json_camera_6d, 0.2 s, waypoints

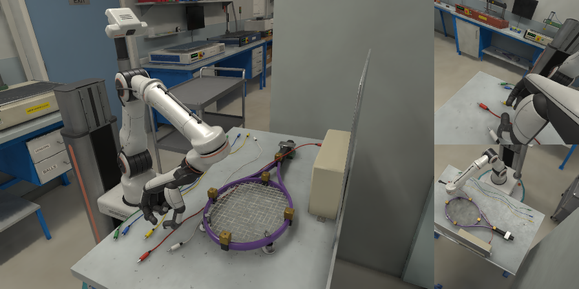R -161 234 817, -8 98 19, -87 -16 46, 9, tips 24 45 155, 25 89 157, 9 62 105, -14 57 94, -30 56 84. Base. Camera 619, -5 -90 -44
{"arm": {"position": [-0.161, 0.234, 0.817], "rotation": [-0.480, 0.129, -0.868, -0.874, -0.157, 0.460], "gripper": 0.009, "thumb": [0.024, 0.045, 0.155], "index": [0.025, 0.089, 0.157], "middle": [0.009, 0.062, 0.105], "ring": [-0.014, 0.057, 0.094], "little": [-0.030, 0.056, 0.084]}, "base": [0.000, 0.000, 0.000]}

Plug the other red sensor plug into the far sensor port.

{"arm": {"position": [-0.177, 0.259, 0.810], "rotation": [-0.520, 0.100, -0.848, -0.846, -0.194, 0.496], "gripper": 0.009, "thumb": [0.024, 0.045, 0.155], "index": [0.025, 0.088, 0.157], "middle": [0.009, 0.062, 0.105], "ring": [-0.014, 0.057, 0.094], "little": [-0.030, 0.055, 0.085]}, "base": [0.000, 0.000, 0.000]}
